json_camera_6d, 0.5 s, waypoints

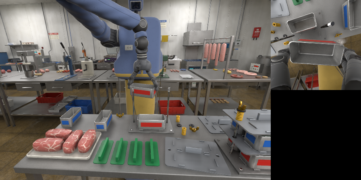R 49 -22 870, 5 93 36, -92 -10 38, 152, tips 0 -90 177, 15 90 177, -15 90 177. Base. Camera 485, -2 -95 -31
{"arm": {"position": [0.049, -0.022, 0.870], "rotation": [-0.393, 0.353, -0.849, -0.918, -0.100, 0.383], "gripper": 0.152, "thumb": [0.000, -0.090, 0.177], "index": [0.015, 0.090, 0.177], "middle": [-0.015, 0.090, 0.177]}, "base": [0.000, 0.000, 0.000]}

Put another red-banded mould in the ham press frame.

{"arm": {"position": [0.091, 0.094, 0.882], "rotation": [-0.119, 0.384, -0.916, -0.992, -0.011, 0.124], "gripper": 0.143, "thumb": [0.000, -0.065, 0.183], "index": [0.015, 0.071, 0.183], "middle": [-0.015, 0.071, 0.183]}, "base": [0.000, 0.000, 0.000]}
